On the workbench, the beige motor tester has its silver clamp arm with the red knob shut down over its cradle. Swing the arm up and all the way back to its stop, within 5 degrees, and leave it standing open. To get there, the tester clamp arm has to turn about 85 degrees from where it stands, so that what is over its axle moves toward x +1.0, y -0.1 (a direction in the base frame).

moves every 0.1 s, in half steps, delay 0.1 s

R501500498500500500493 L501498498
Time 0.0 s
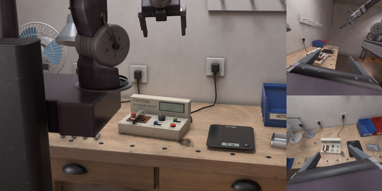C517 R517548581511573567599495489110e466471497 L410584605599507490489509401110e354521588

R497508503
R491524513499500502493
R484548525493502506500 L500500500
R475570540492504508493
R469582545490506509500
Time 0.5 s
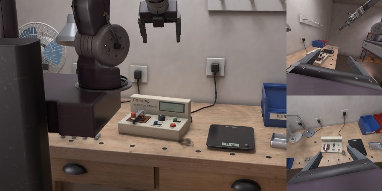C517 R514556585510576565599498488090e470471500 L410584605599507490489509401110e354521588

R465586547486506508493
R462586545485506506500
R460584544485506506493
R459582542485508506500
R460582544485510506493
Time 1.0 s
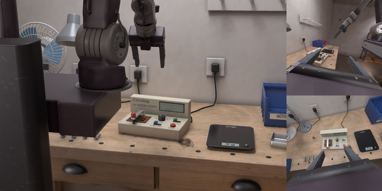C517 R504579598508584553598502482076e482473521 L410584605599507490489509401110e354521588

R458582544485510504500
R458580544486510504493
R460580544488510503500
R464582543490510503493 L501498496
R467582540490510501500
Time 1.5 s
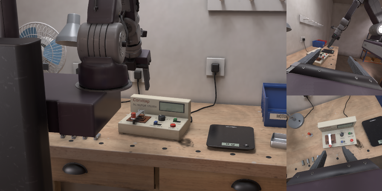C517 R493603610509591540596502472055e482485547 L410584605599507490489509401110e354521588

R471582539490510501493
R480566532492510502500
R491544521496506501500
R497520511498502501500
R501506504
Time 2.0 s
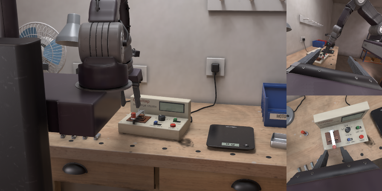C517 R487621618512594532594500465048e477501564 L410584605599507490489509401110e354521588

hold
hold
hold
hold
R501498498
R503498495
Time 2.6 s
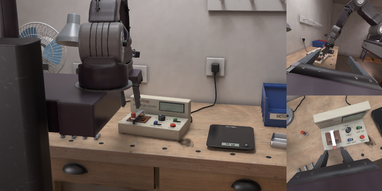C517 R487622619512594532594500465048e477502564 L410584605599507490489509401110e354521588

hold
hold
R501502498500500500497
R505518503
R509538510
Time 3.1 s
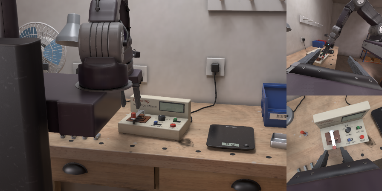C517 R487622619512594532594500465048e478502564 L410584605599507490489509401110e354521588

R511552520502500499494
R512558522502500499493
R508546516
R505528511
R503510503
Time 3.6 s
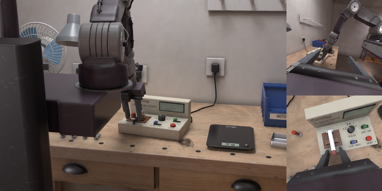C517 R490636623512594531594500465038e479514571 L410584605599507490489509401110e354521588

R500500500
hold
R501500498500500500477
hold
hold
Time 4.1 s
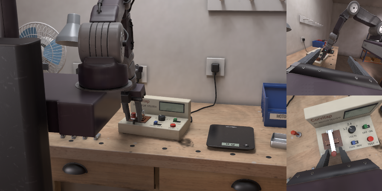C517 R490637624512594532594500465038e479516571 L410584605599507490489509401110e354521588

hold
R503496497
R503488497502500499500
R504476499
R506458507504502499500
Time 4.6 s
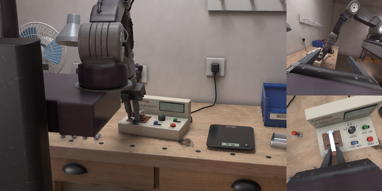C517 R490635624512594532594500465018e479516571 L410584605599507490489509401110e354521588

R510444516506502498500
R513440527508500498500
R518444539508500498500
R521450550508500498500
R522462554505500497500
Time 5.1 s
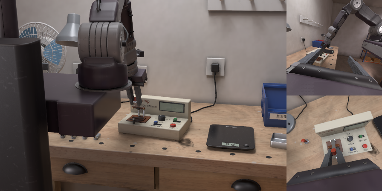C517 R492621630514592537593500464018e480508567 L410584605599507490489509401110e354521588

R522474554505500497500
R520486546506500498500
R515494533
R511498520504500499500
R506500509
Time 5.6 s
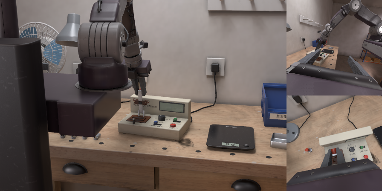C517 R497616642515590540593500464018e481510569 L410584605599507490489509401110e354521588

hold
hold
hold
R504500499500500500518
hold
hold
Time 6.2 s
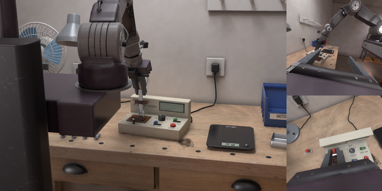C517 R497616643516590541594500465018e481511569 L410584605599507490489509401110e354521588

hold
R499496496502500499519
R498484492
R496470485500500500518
R489450466
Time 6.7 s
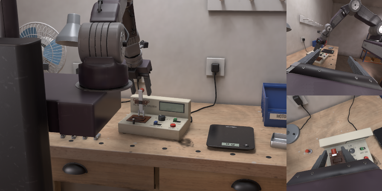C517 R497615643516590541594500465055e481510568 L410584605599507490489509401110e354521588

R483430451500500500519
R480424441
R479430437498500501518
R482450449
R489472468
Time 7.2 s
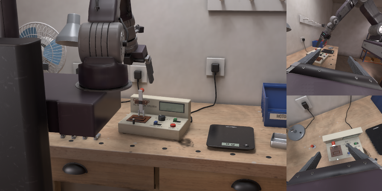C517 R493598631516589542594500465110e478493556 L410584605599507489489509401110e354521588

R496488485
hold
hold
hold
hold
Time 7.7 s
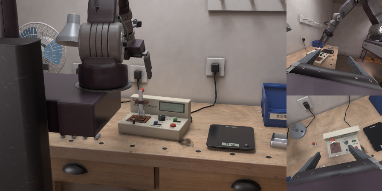C517 R491595627516590541593500464110e477489553 L410584605599507490489509401110e354521588

hold
R501498496
R501498496
hold
hold
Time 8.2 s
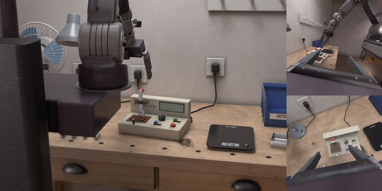C517 R491594626516590541593500464110e477489553 L410584605599507490489509401110e354521588

hold
hold
hold
hold
hold
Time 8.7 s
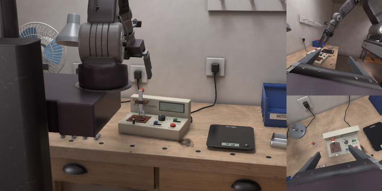C517 R491594626516590541593500465110e477489552 L410584605599507490489509401110e354521588

hold
L501498498
done
